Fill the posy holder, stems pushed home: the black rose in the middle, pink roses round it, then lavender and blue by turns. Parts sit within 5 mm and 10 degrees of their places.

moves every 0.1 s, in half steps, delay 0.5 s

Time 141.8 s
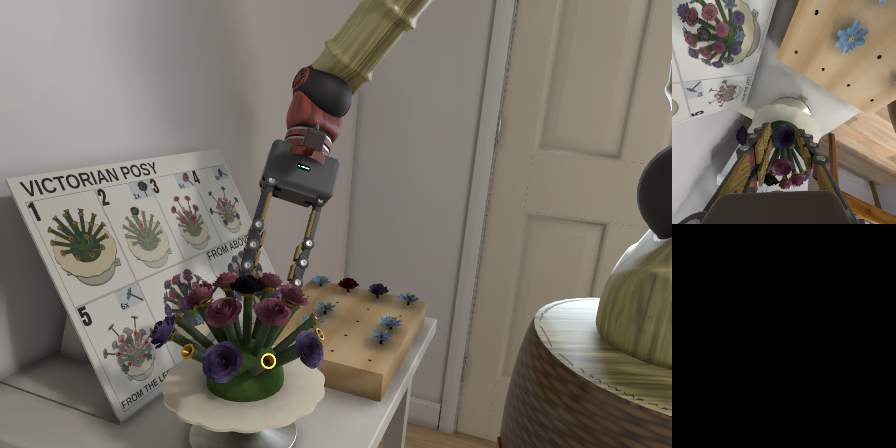C515 R484562405483582446596527510040e564429414

R548480579523514483500
R553494581527516482500
R549502575529518481500
R549506571531518483500
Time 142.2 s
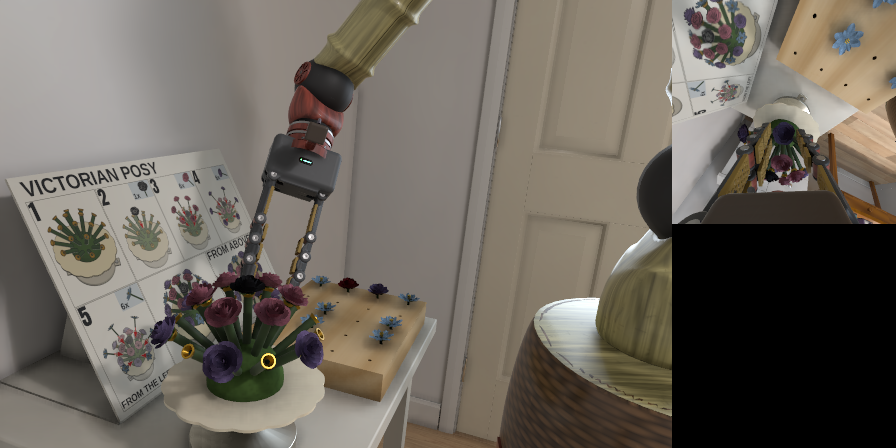C515 R486558408483583447596526510040e568427414

R548508569531518483500
R548508567531520485500
R546512568531520485500
R545514566532518487500
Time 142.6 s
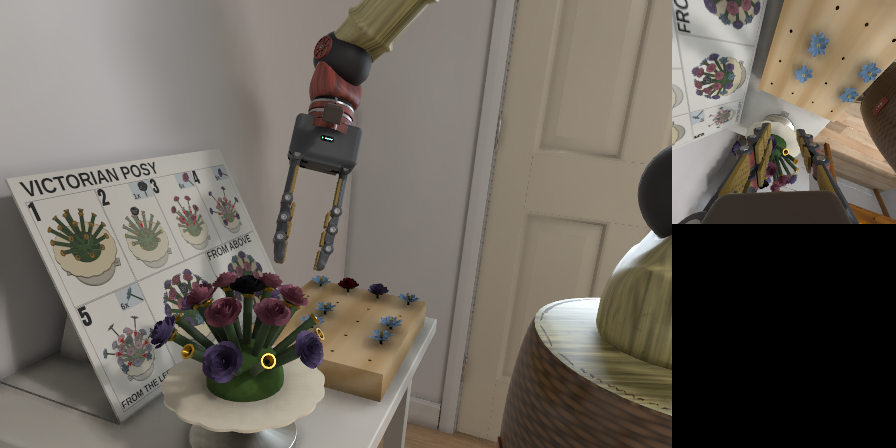C515 R496556424488592462599514503040e575423413

R545518566532518489500
R548520567534520488500
R550526569535520490500
R548532567533520491500
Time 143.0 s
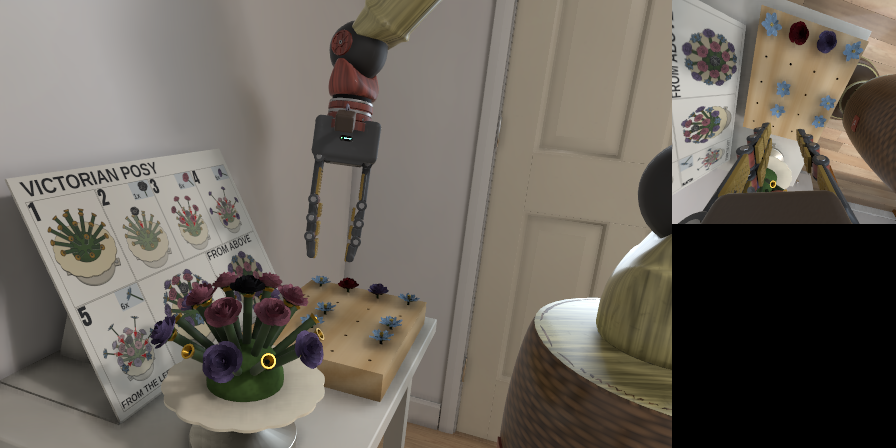C515 R506558438495599484599503490040e579421411

R544538562531518493500
R537540555528514496500
R526534535520508498500
R514522517512504497500
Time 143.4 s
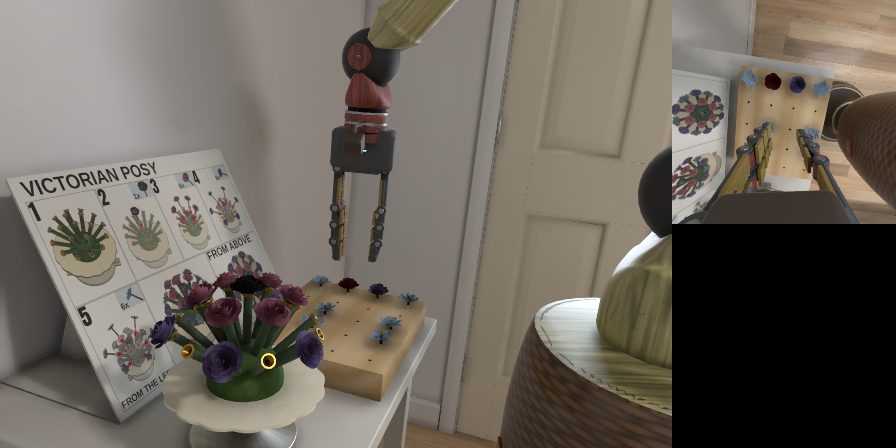C515 R516562453503600507597498476040e580421411

R506510507506502499500
hold
hold
hold
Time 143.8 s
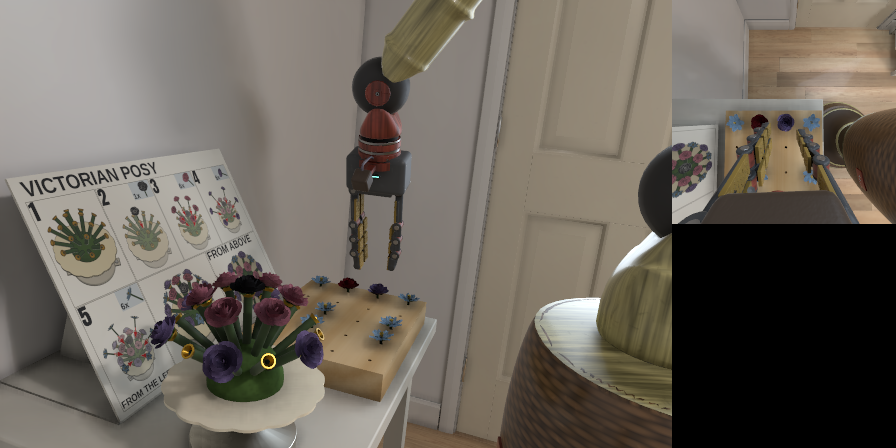C515 R525571465510596525594500465040e577425414

hold
R502514500
R502530498502502500500
R502538498
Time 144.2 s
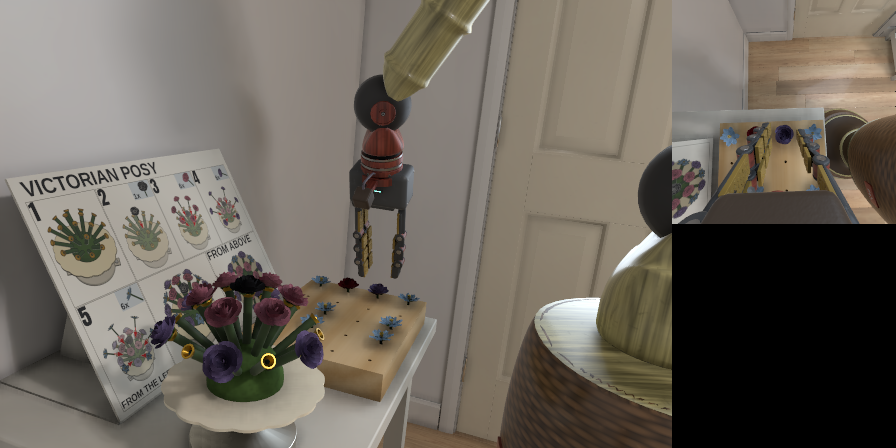C515 R525573467511595528593500463040e576426414

R500534500500500500500
R504524499
R502512500
R502502500
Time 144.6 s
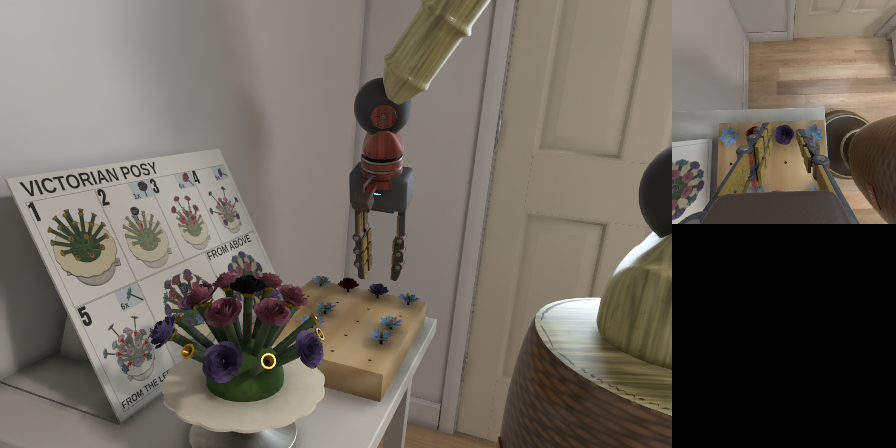C515 R526577466512595529593500463040e573427415

hold
hold
R502498500500500500491
hold
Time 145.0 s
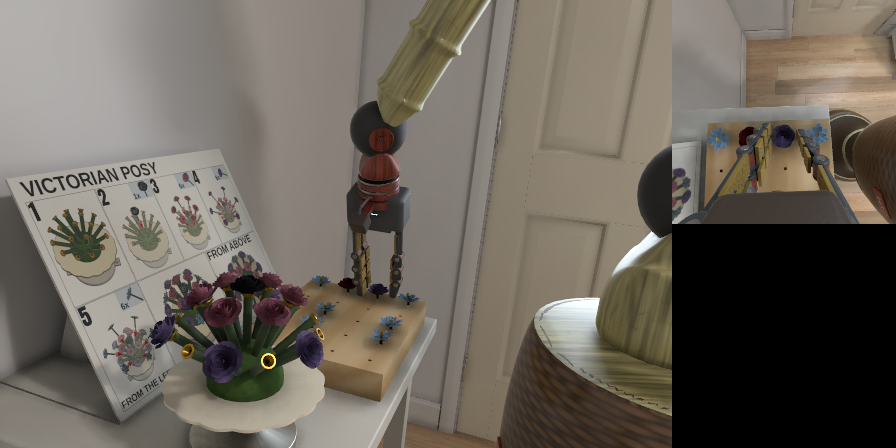C515 R526583466512595529593500463040e569430417

hold
hold
hold
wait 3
R502494500500500500497
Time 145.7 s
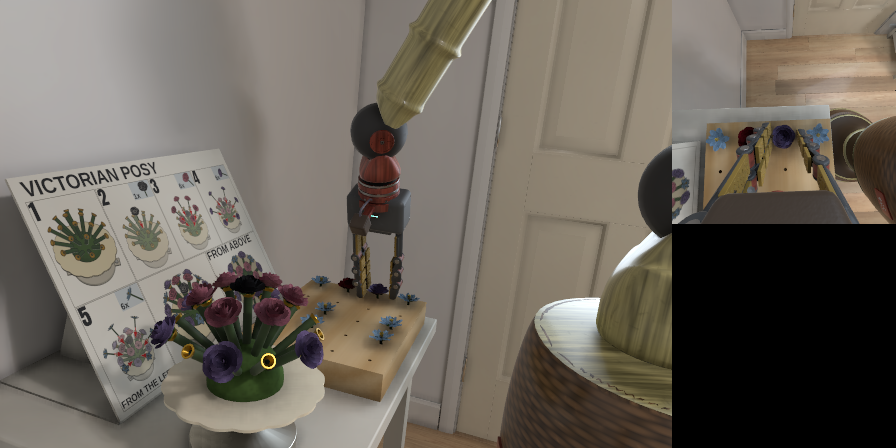C515 R526583466512595529593500463039e569430417

R502480500
R502460498
R502430498500500502500
R503406493499504504500
R499400469492512512500
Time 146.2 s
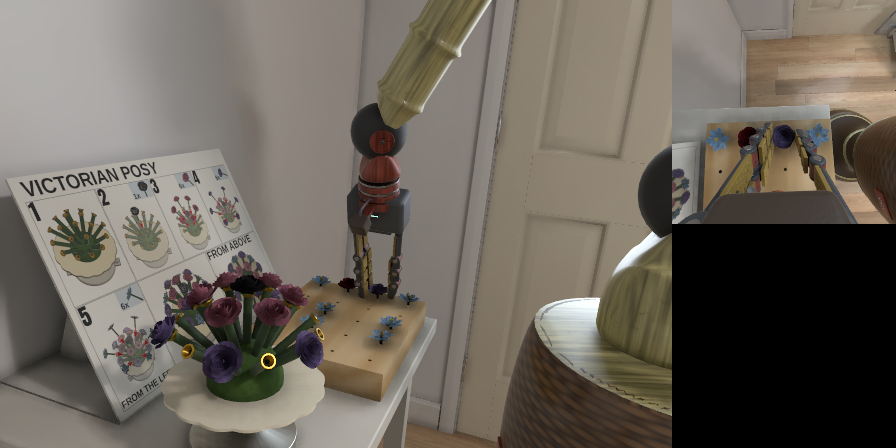C515 R526583466512595529593500463034e569430417

R493410440488518521500
R488428419485522524500
R488444408481524525500
R486458407479526525500
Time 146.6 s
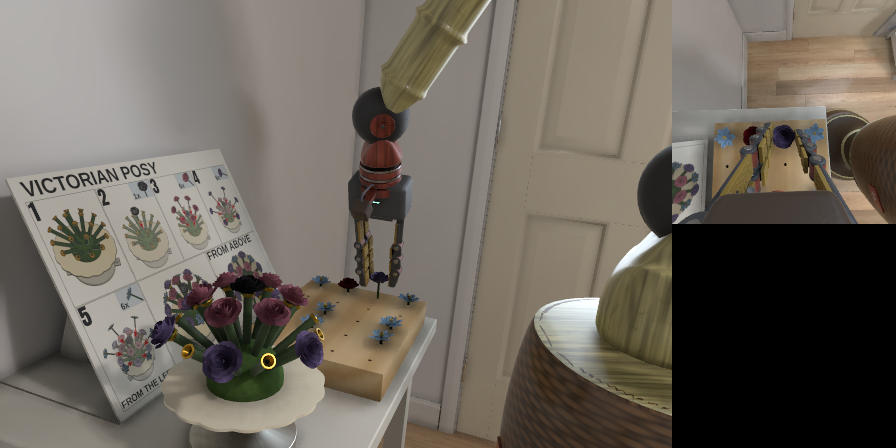C515 R526572466511595529593501463034e579424412

R486466409477526526500
R486472411477526524500
R486478409477524524500
R486484407474524522500
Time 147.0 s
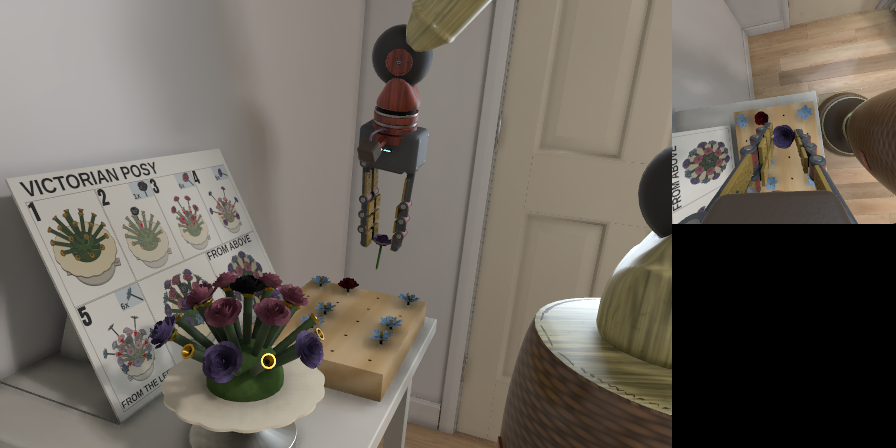C515 R524555453499598521586511450034e596418401

R485486405472524523500
R484490399472524521500
R483496397472524521500
R482506400473522518500
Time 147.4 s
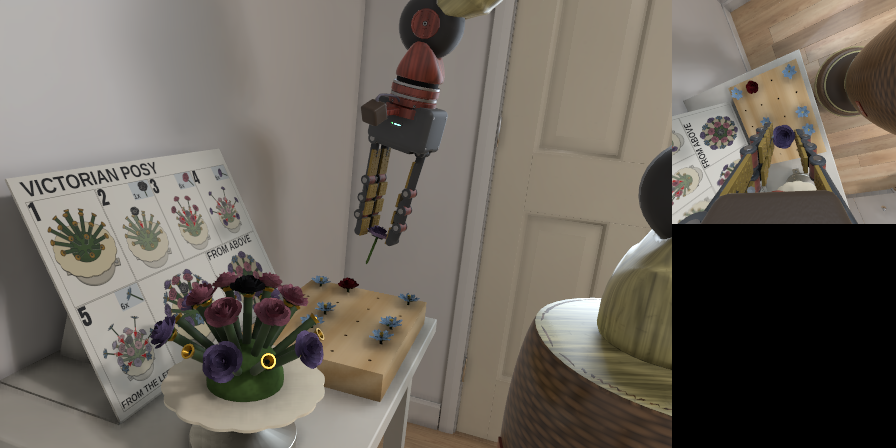C515 R520549434484598508572517433034e610417395

R482514412475518516500
R488518437482512510500
R495516466487506507500
R501508485
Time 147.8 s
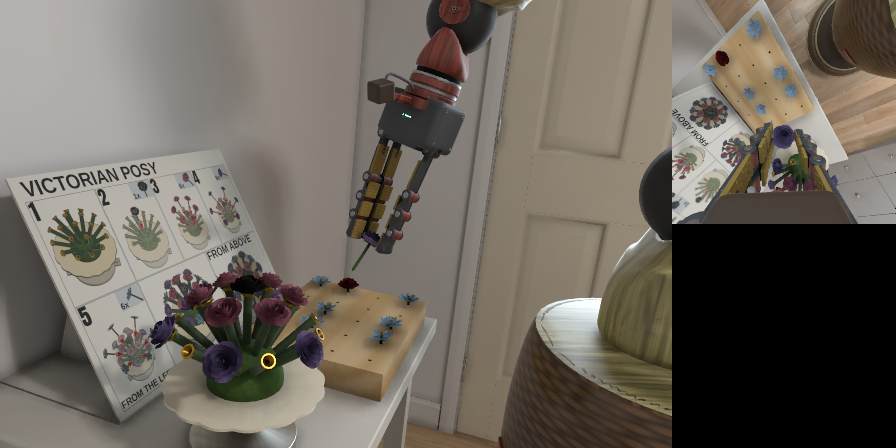C515 R516547413469595496557515419034e619418393

R503502495
R502498500498500500500
hold
hold
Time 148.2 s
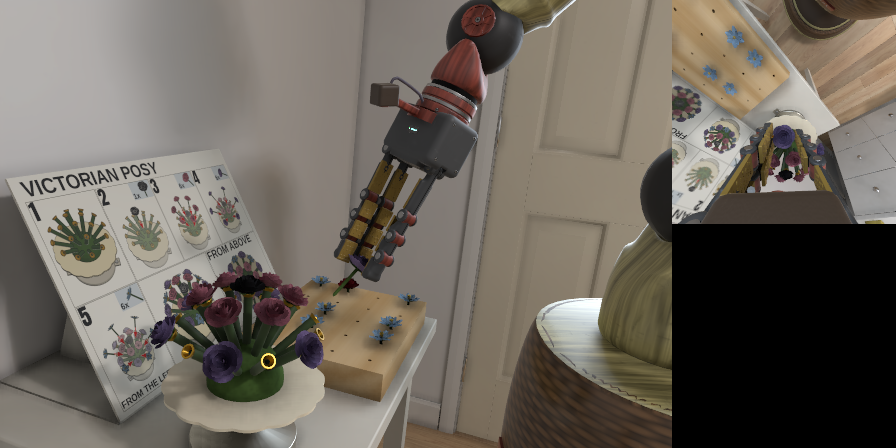C515 R512550397460591488546508411034e619419395

hold
R495500497502500498500
R486504493501500496500
R482508492501500496500
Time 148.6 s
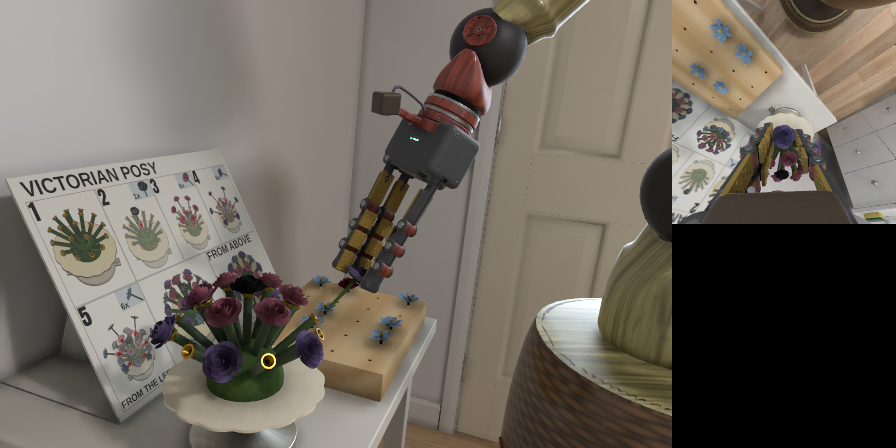C515 R512551396459590486545507411034e619420395

R484510493
R487510495
R489510494
R490510494497500505500
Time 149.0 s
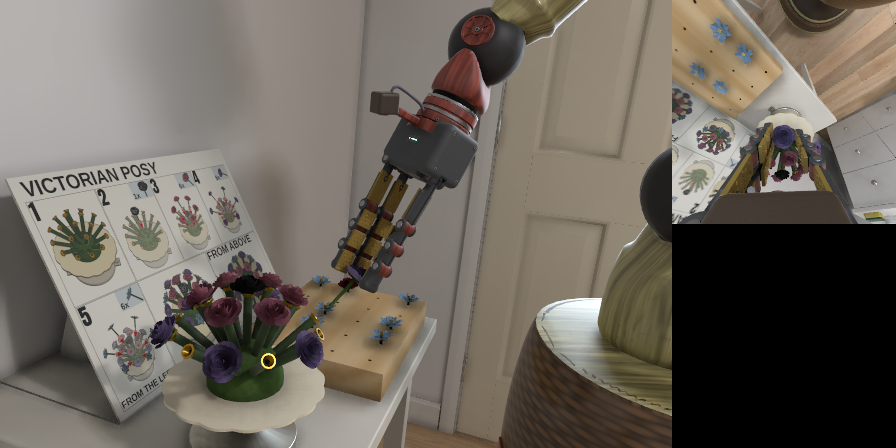C515 R511552395460590486545507411034e615419396

R493512495496500509500
R491516498495500513500
R487518495495500513500
R487518495496500509500
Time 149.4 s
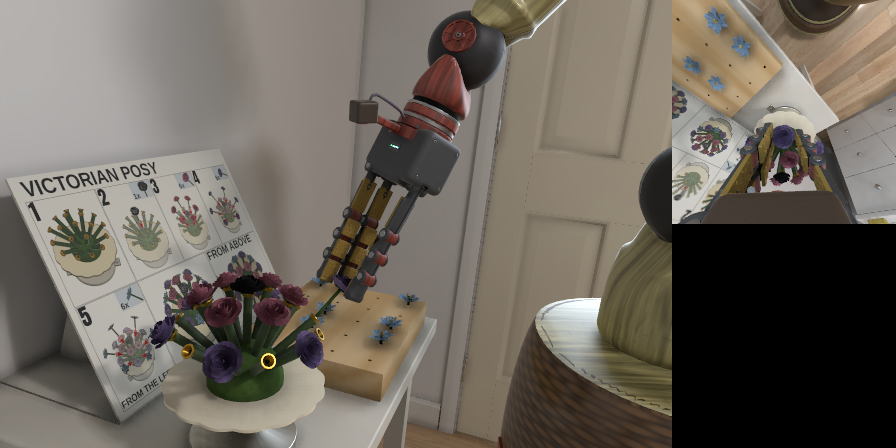C515 R507554394461591487545506411034e609419396

R487514495497500505500
R489510496
R493504497498500502500
R498500498
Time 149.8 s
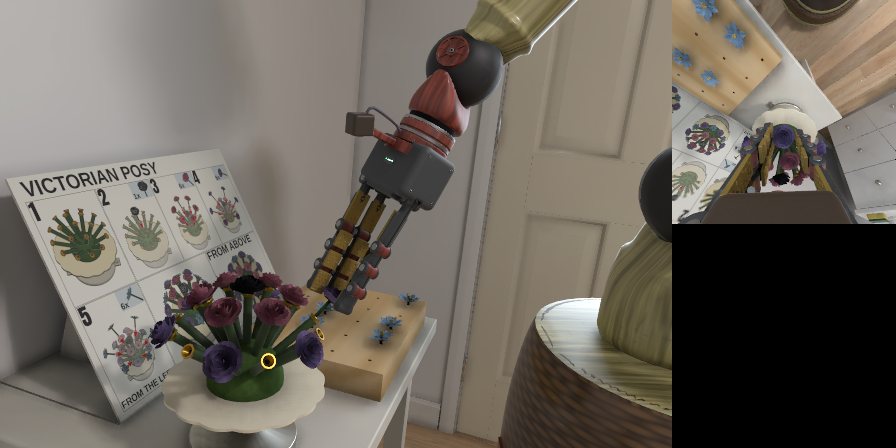C515 R505558392455588484545507411034e609424396

hold
hold
R500498500
hold
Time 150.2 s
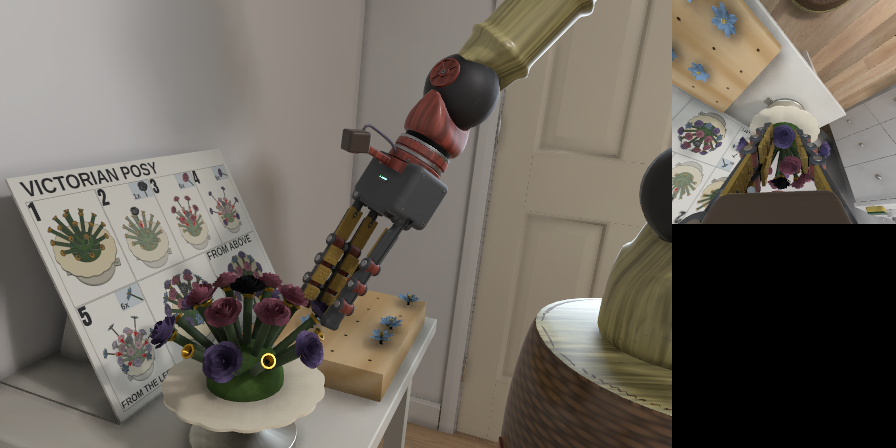C515 R502562391453586483544506411034e608427397

hold
hold
R500498500500500500506
hold
hold
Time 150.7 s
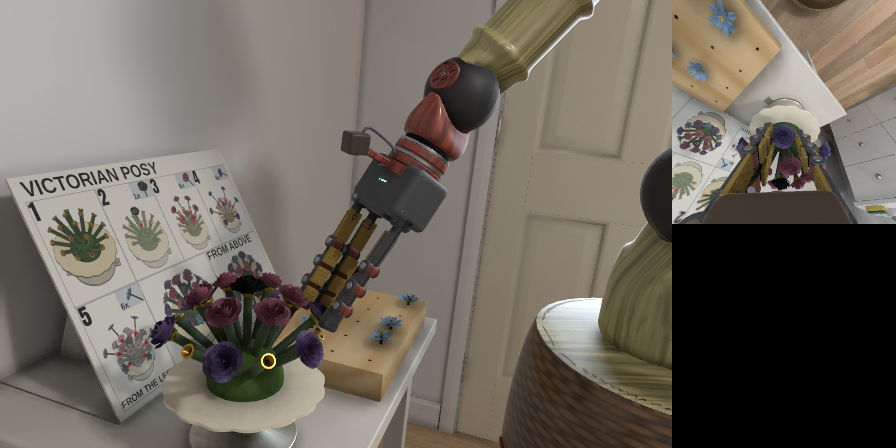C515 R502562391452586483544507411034e608427397

hold
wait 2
R507492503
R511480506
R520470516502498498500
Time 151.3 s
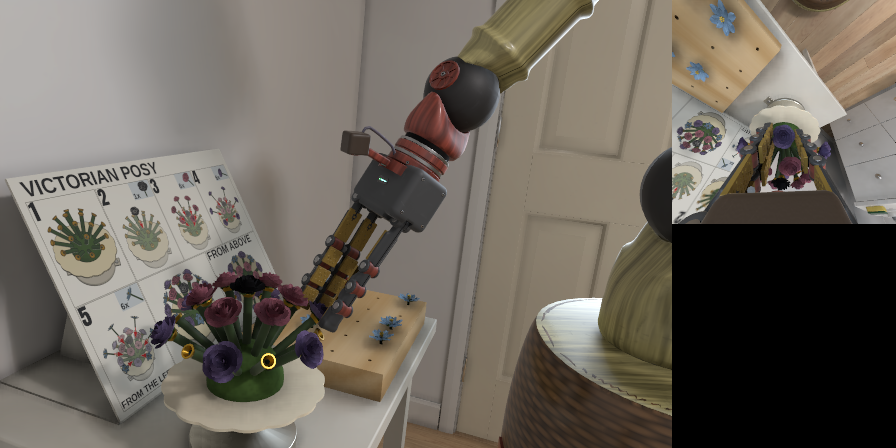C515 R502562391452586483544507411034e608427397

R535466539508496488500
R544474562514496479503
R545490574518494471500
R542506579519494467500
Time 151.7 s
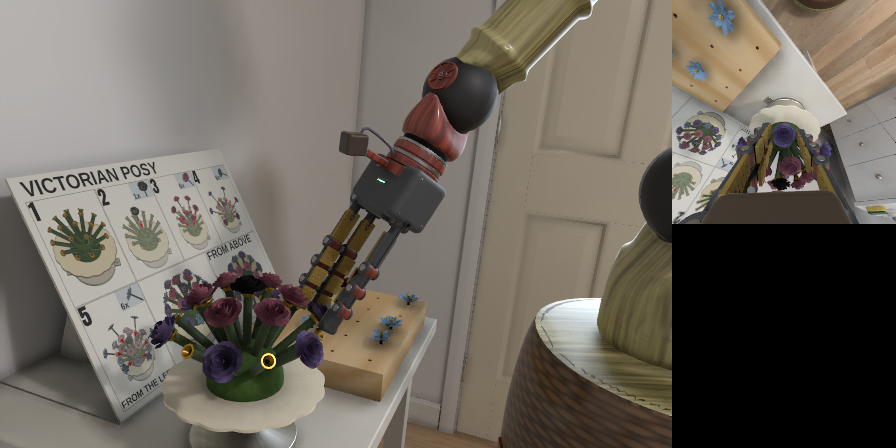C515 R502561391452586483544507411040e609427396

R540516579521494465500
R538518578521492465500
R537520576521492467500
R537526574519492467500
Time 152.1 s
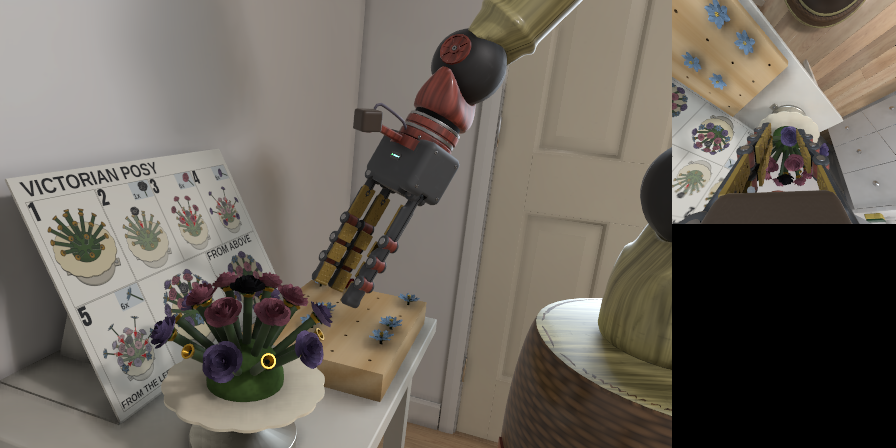C515 R509555400461591487548508412040e609419396

R534532572519494465500
R534538570519494465500
R531544565518494469500
R526546552515494474500
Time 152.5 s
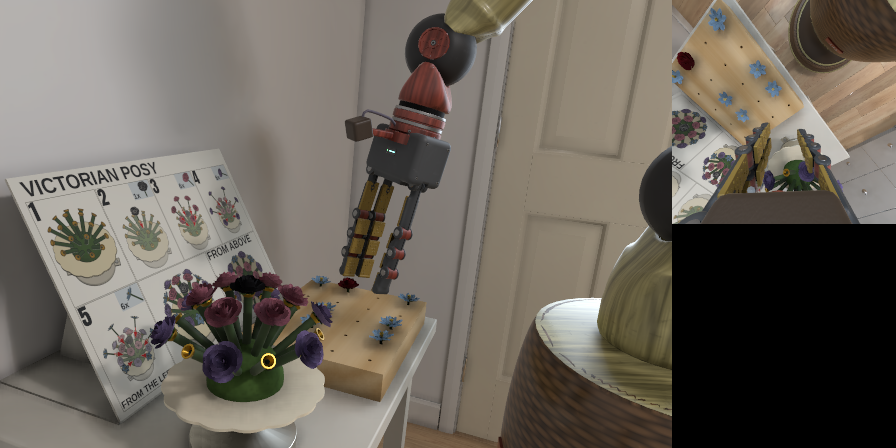C515 R518559416485599498554506416043e599417399

R517536531511496483500
R509522514506496490500
R505510505
hold
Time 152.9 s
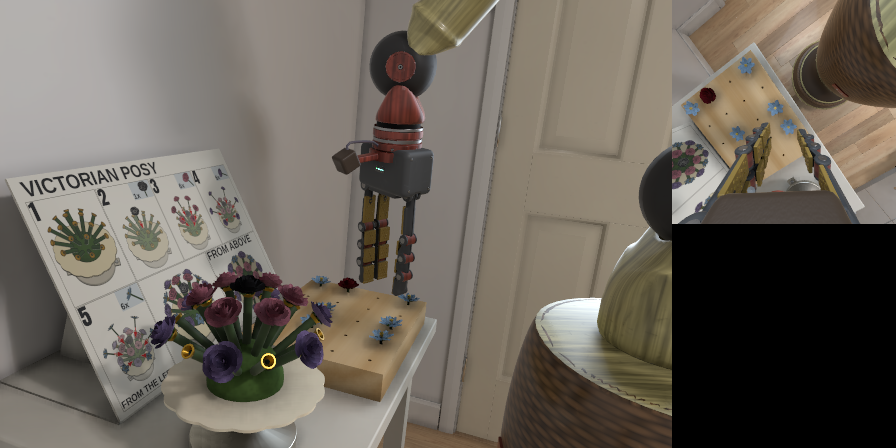C515 R525566431509599509560502420043e583420404

R502498502
hold
hold
R500514502
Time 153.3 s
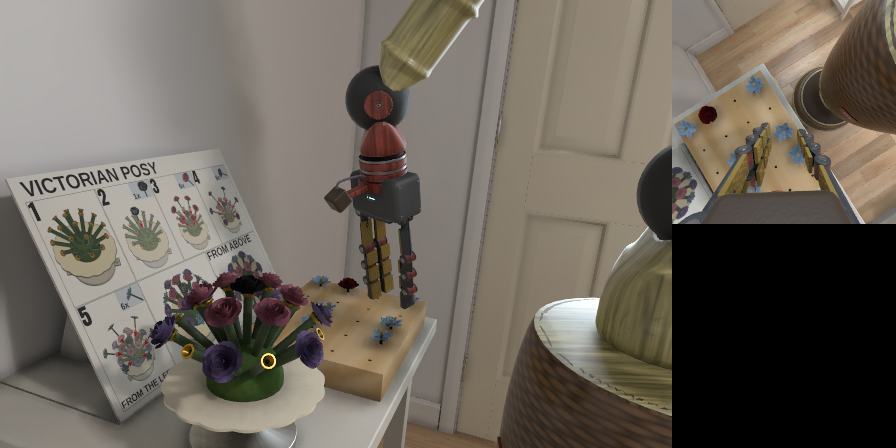C515 R528573436520597515562499422043e574423407

R500530502
R500538502502502500500
R500536502
R502526500
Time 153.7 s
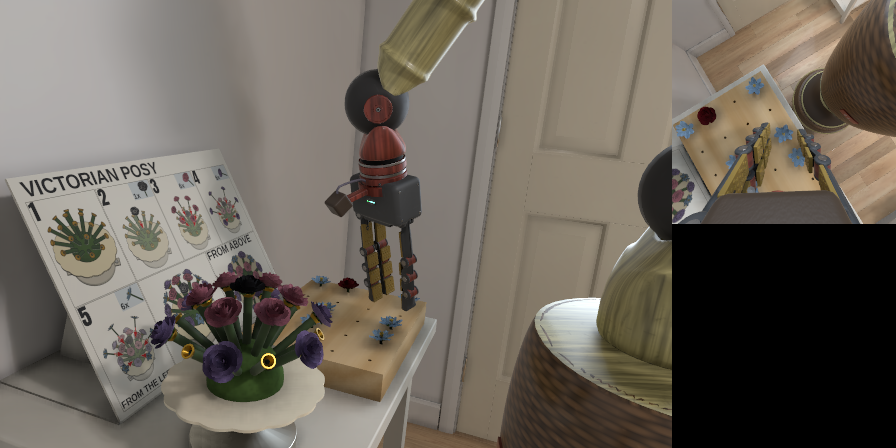C515 R528573437520597516562500422043e574423407

R502512500
hold
hold
R502498502500500500490
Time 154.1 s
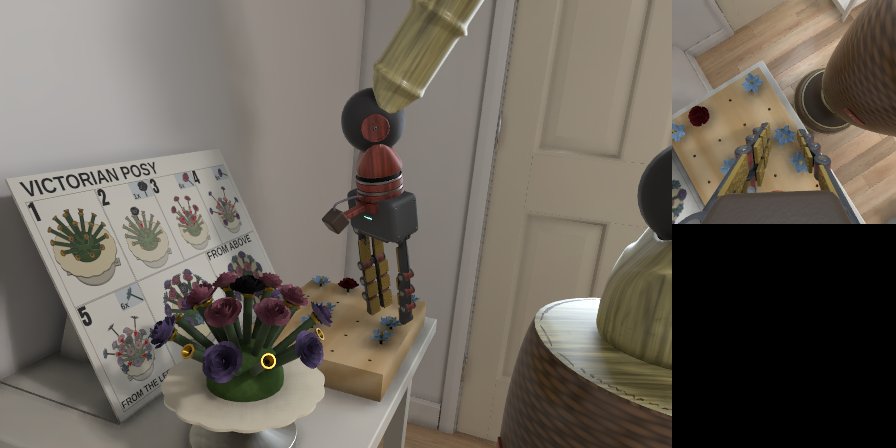C515 R527581437521596516561500421043e568426409

hold
hold
hold
hold
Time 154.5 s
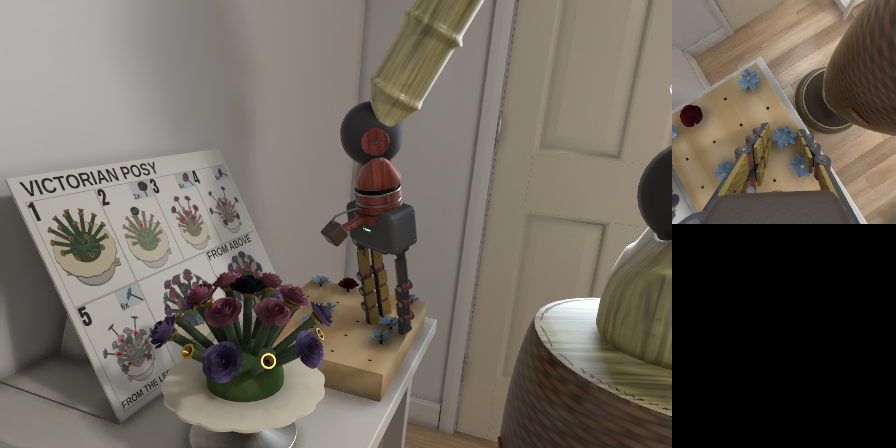C515 R527583437520597516562500421043e566427409

hold
hold
hold
R500494500498500500496
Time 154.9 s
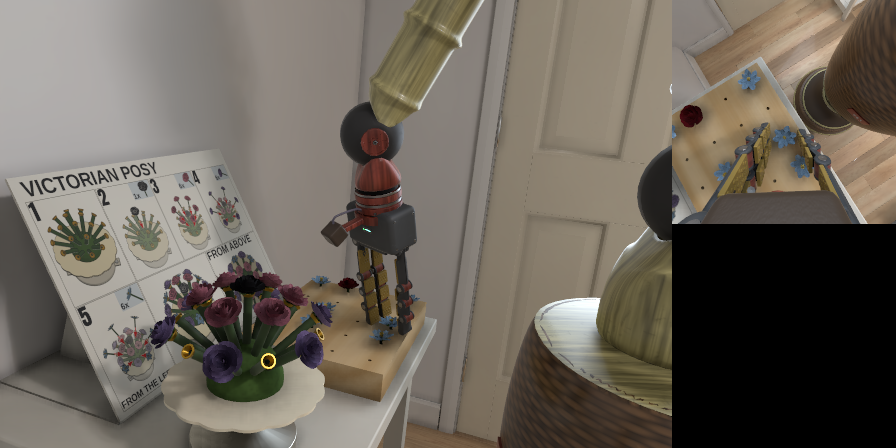C515 R528583437521596516562500421040e566427409

R500484500
R502466500500498502500
R502438500
R502414500498500502500
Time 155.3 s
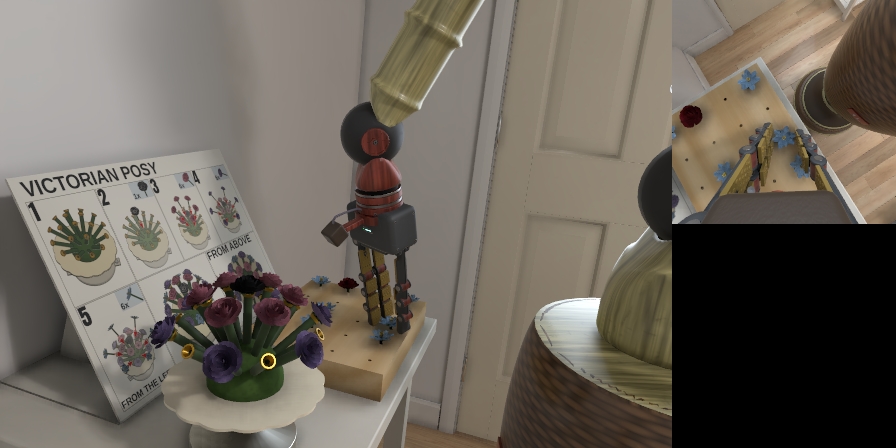C515 R528583437521596516562500421035e566427409

R494404493489496507500
R486408483478492513500
R476424473473490518500
R468440466472490521500
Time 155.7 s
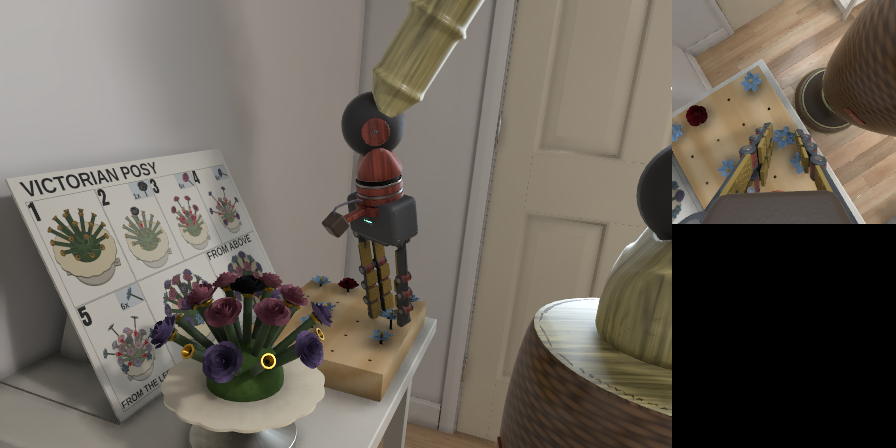C515 R527576437520597517562501422035e572424407

R463454461472488523500
R460462460473488525500
R462470457473490525500
R461476455473490524500
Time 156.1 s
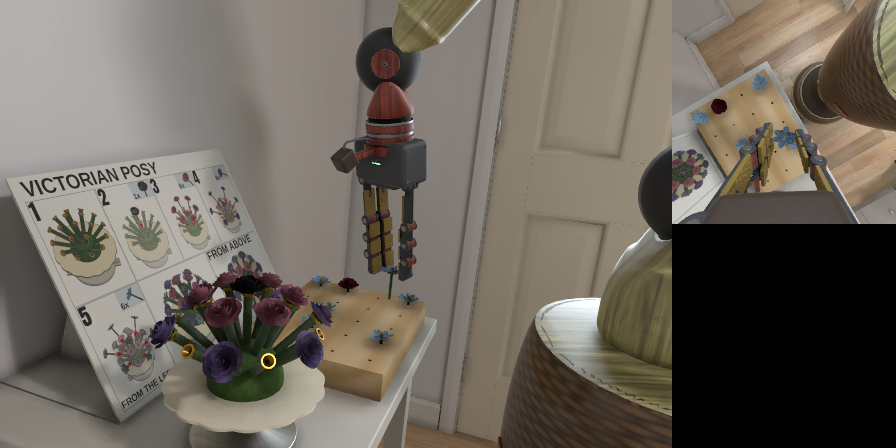C515 R524558433509599505566498425035e589417403

R457482452473488526500
R454488449473490526500
R454498449477492526500
R459506454480492523500
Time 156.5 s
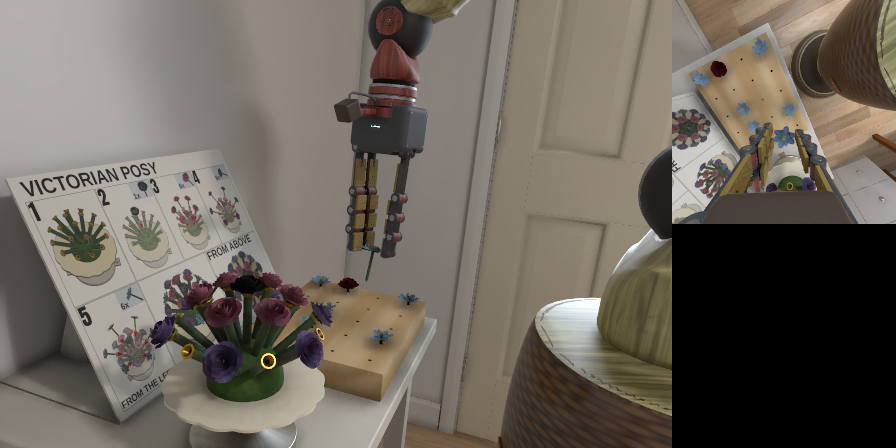C515 R516550425493599487573496431035e596416401

R472512467485494518500
R484514483490498510500
R494510493
R502504498498500502500
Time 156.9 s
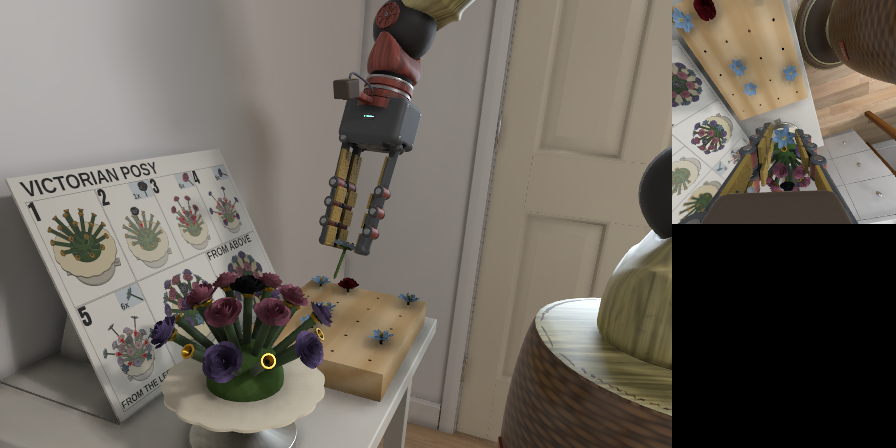C515 R506548414477592469578498437035e595417402

hold
hold
hold
R500498500
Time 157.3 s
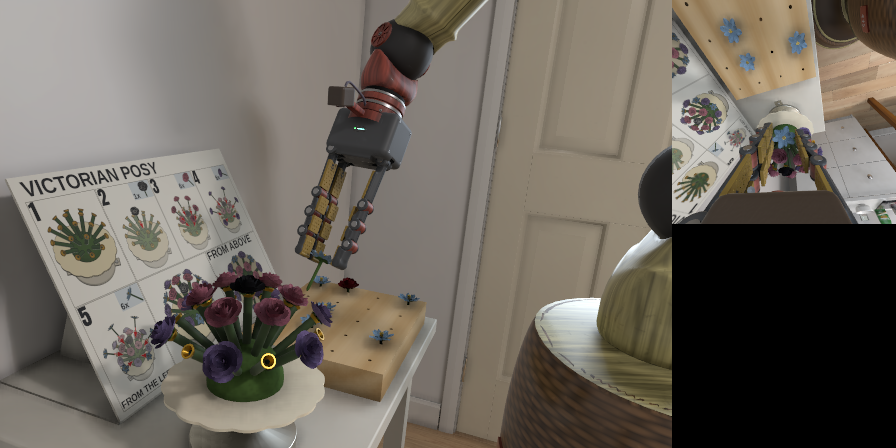C515 R501551409471588462580500440035e591419404

hold
hold
R500498498498498502500
R497502495497500503500
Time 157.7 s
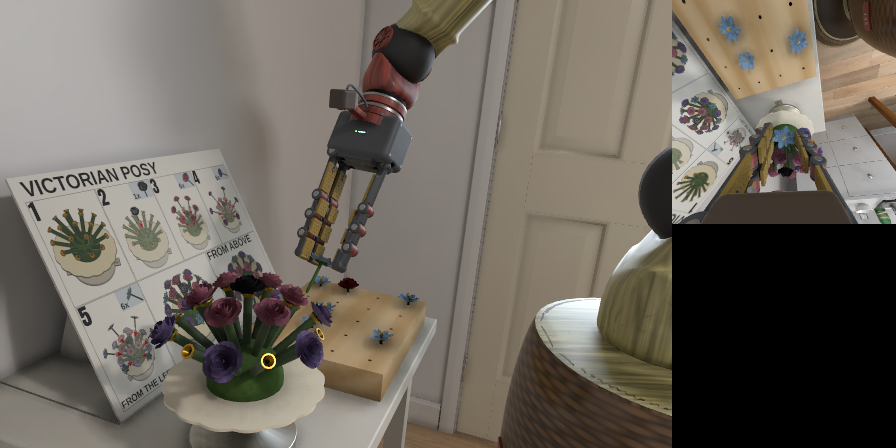C515 R501551409470587462580501440035e591419404

R496504493497500505500
R494506491497500505500
R493506489
R493510487
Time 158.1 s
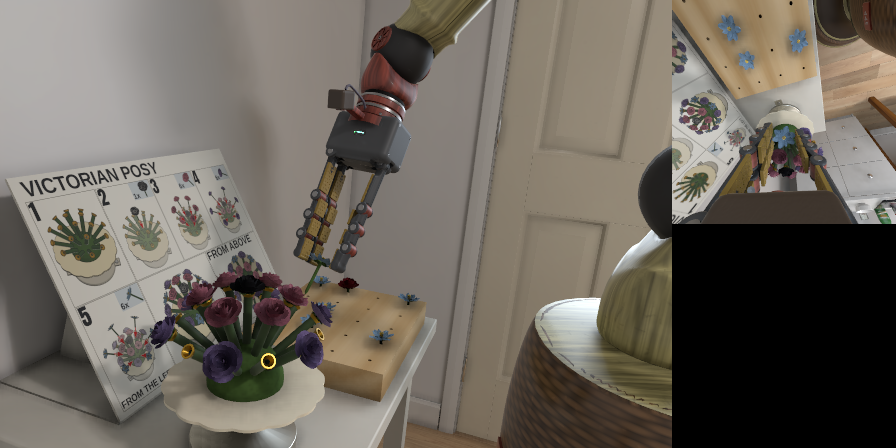C515 R501551409470587461580501440035e591419404

R493510487
R493510489498500502500
R496510493493500506500
R497512495490500508500
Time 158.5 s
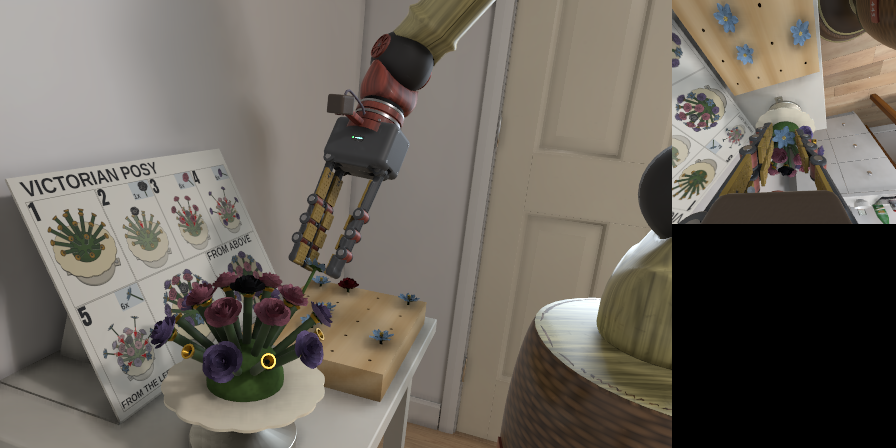C515 R499553407468586459580501440035e589420404

R497512497490500508500
R497510497493500506500
R499504496
hold
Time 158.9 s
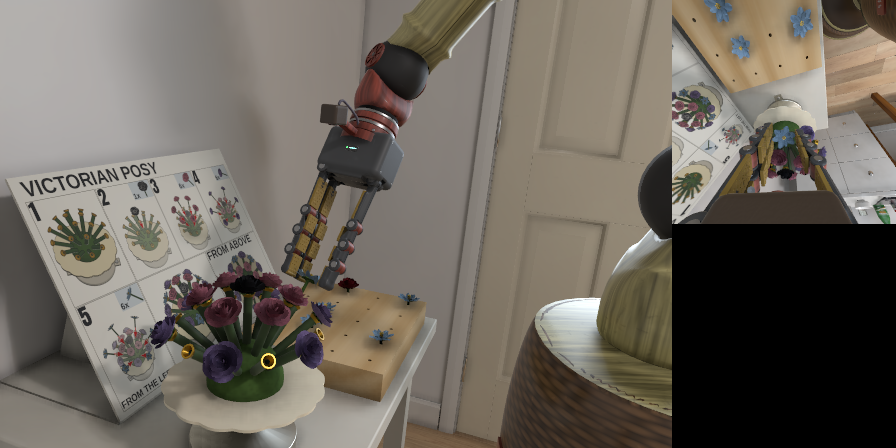C515 R498556404467585458580501440035e586421405

hold
hold
R502496502498500500510
R502496502498500500506
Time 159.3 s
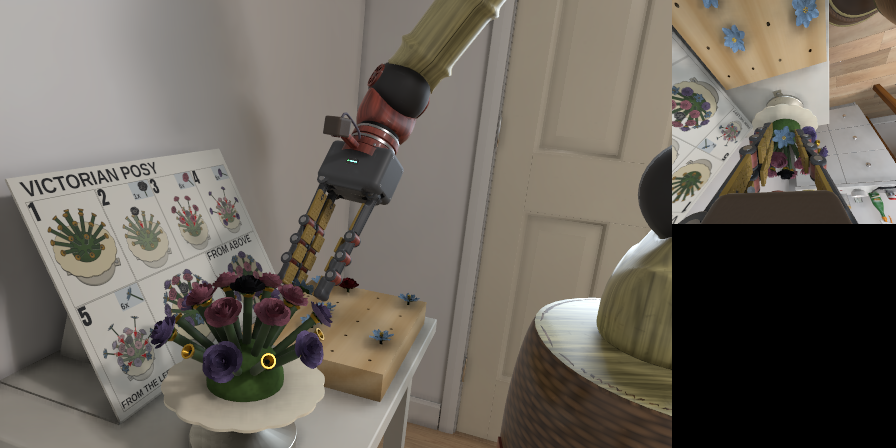C515 R497559403464581453580501440035e584423407

hold
R502498500
hold
hold
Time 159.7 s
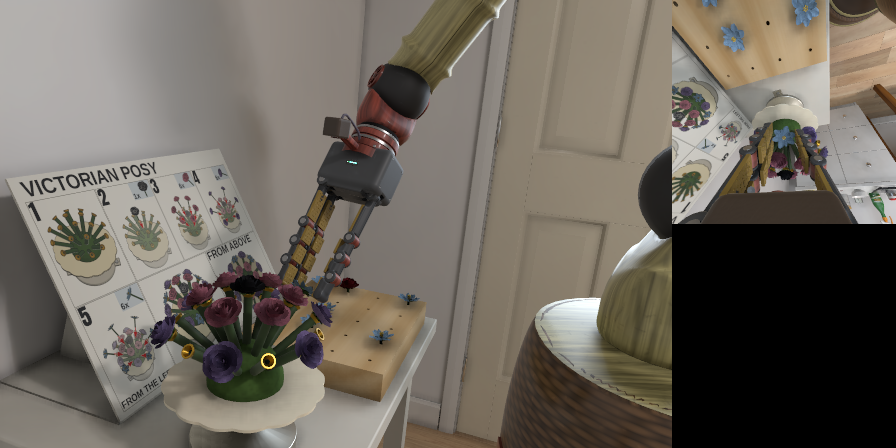C515 R497559403464581453580501440035e584423407

R503494503
R506490507
R508488508
R510488510
